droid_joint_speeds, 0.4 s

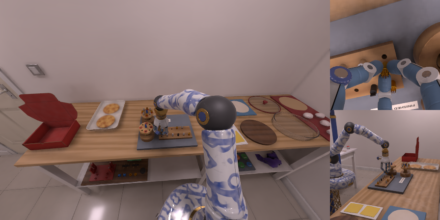R joints -15 32 22 95 -14 55 -15, 478 256 80, 1 1 -100, 54 84 1, 7, tips 0 -12 146, 10 6 146, -10 6 146. Torso joints 514. Base. Camera 23 163 686, 74 11 -66, 15 -99 0

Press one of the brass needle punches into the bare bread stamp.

[-0.23, -0.03, 0.06, -0.52, 0.04, 0.55, 0.15, 1.00, 0.000, 0.000, 0.000, 0.001, -0.001, 0.002, 0.000, 0.000, 0.000, 0.000, 0.000, 0.000, 0.000]
